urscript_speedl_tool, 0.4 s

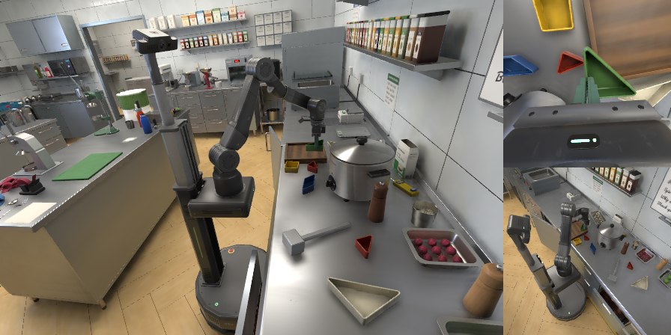R 302 583 1248, -1 100 -1, 29 1 96, 3. Base. Camera 715, -5 48 88, 99 11 0

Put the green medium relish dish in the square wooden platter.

speedl(in_tool([-0.006, 0.091, 0.092, 0.00, 0.00, -0.28]), a=5)
rq_move(255)
set_base([0.000, 0.000, 0.000])
